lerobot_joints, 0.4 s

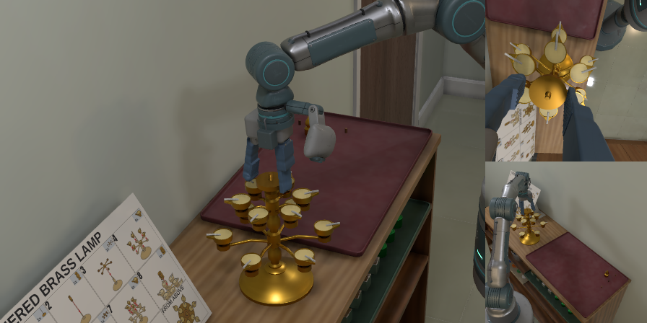R joints -23 35 67 4 80 -39, 611 260 1107, -6 4 -100, -87 48 8, 66. Torso joints 165. Base. Camera 515 1593 1961, 11 -85 -51, -99 -9 -6
{"j1.pos": -22.7, "j2.pos": 35.4, "j3.pos": 66.9, "j4.pos": 3.7, "j5.pos": 79.9, "j6.pos": -39.1, "grip.pos": 74, "t1.pos": 164.6, "forward.pos": 0.0, "left.pos": 0.0, "turn_left.pos": 0.0}

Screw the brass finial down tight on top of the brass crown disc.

{"j1.pos": -22.9, "j2.pos": 34.6, "j3.pos": 65.1, "j4.pos": 3.6, "j5.pos": 82.5, "j6.pos": -38.8, "grip.pos": 74, "t1.pos": 164.6, "forward.pos": 0.1, "left.pos": 0.2, "turn_left.pos": 0.0}
